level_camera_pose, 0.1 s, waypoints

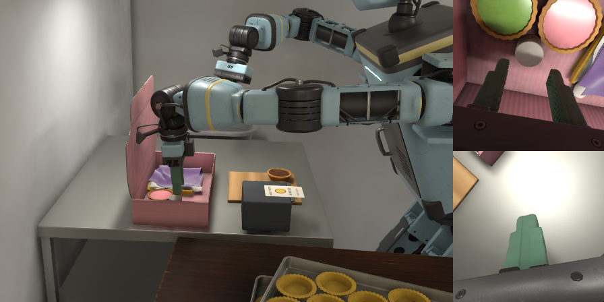R 6 407 1519, -26 91 -33, -80 -1 60, 0. L -102 515 1142, 8 100 0, 3 0 100, 43. Base. Camera 580, 1 35 94, 100 -3 0
R501602630474591467420499560000 L475629536508600500503500600043 B500500500

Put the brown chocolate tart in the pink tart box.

R502602630 L478621538508600499503500600048 B500499500
